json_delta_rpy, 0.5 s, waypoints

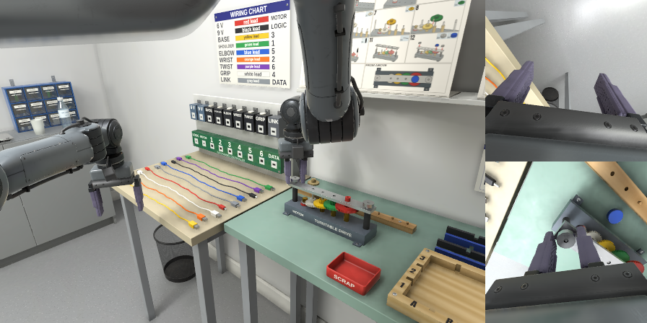R 506 -394 886, 0 0 -100, -18 -98 0, 33. L 481 108 876, 0 0 -100, 0 100 0, 94. Base. Camera -295 -109 1261, 93 -15 -35, -18 -98 -5

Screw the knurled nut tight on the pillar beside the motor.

{"right": {"position": {"x": -0.1, "y": 0.1, "z": -0.1}, "rotation": {"roll": 0.0, "pitch": 0.0, "yaw": 2.7}, "grip": 0.00}, "left": {"position": {"x": -0.1, "y": 0.1, "z": -0.1}}, "base": {"forward": 0.1, "left": 0.0, "turn_left": 0.0}}
